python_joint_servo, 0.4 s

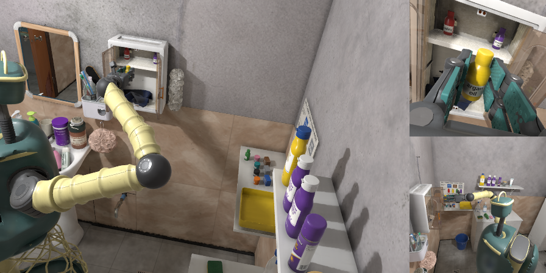R joints 125 42 98 128 55 47 74, 592 92 1477, 71 70 -10, 71 -71 0, 28. Torso joints 629. Base. Camera 15 -1268 2110, 52 65 -55, 82 -57 11
arm.servo_j([2.180, 0.732, 1.707, 2.229, 0.956, 0.823, 1.299])
arm.gripper.move(0.028)
torso.move(0.629)
base.move(0.000, 0.000, 0.000)

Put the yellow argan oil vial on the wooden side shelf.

arm.servo_j([2.106, 0.834, 1.665, 2.277, 0.825, 0.894, 1.330])
arm.gripper.move(0.022)
